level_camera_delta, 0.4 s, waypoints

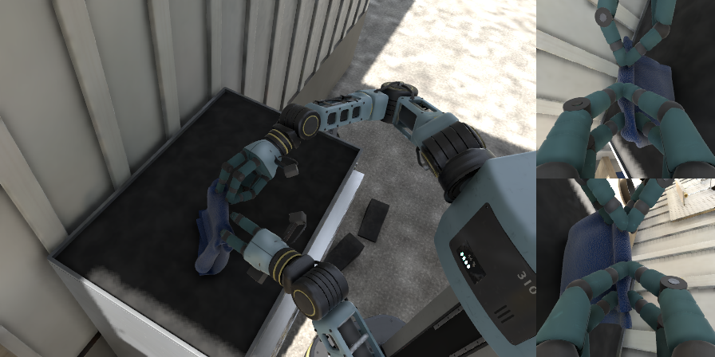R -14 654 476, -65 33 -69, -44 -90 -1, 0, tips 19 -3 131, 19 6 133, -19 6 131, -19 -13 130. L 0 650 394, -63 36 69, 57 82 9, 0, tips 19 2 131, 19 -6 133, -19 -4 130, -19 15 130. Camera 793, 8 78 62, 99 -10 0

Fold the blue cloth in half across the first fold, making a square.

R533514506500500500500t500529479i500455459m500460465r500539472 L534513503502502499500t500469477i500545460m500538467r500460471
